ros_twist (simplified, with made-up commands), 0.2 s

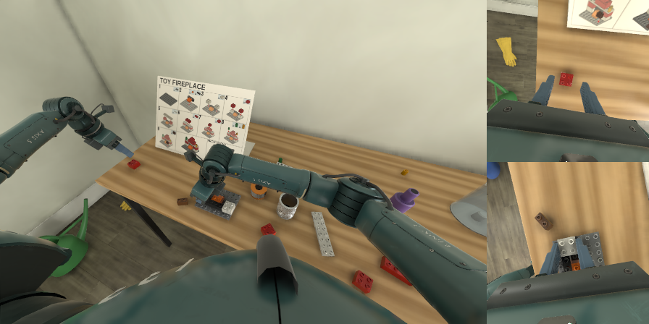R 400 187 32, 10 38 -92, 97 -26 0, 31. L 516 520 83, 29 -12 -95, -38 -92 0, 51. Base. Camera 110 11 499, 70 10 -71, 14 -99 0

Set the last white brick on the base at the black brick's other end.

right_twist: {linear: {x: -0.001, y: 0.002, z: -0.048}, angular: {x: 0.00, y: 0.00, z: 0.00}}
right_gripper: {position: 0.000}
left_twist: {linear: {x: 0.000, y: 0.000, z: 0.000}, angular: {x: 0.00, y: 0.00, z: 0.00}}
left_gripper: {position: 0.051}
cmd_vel: {linear: {x: 0.000, y: 0.000}, angular: {z: 0.00}}
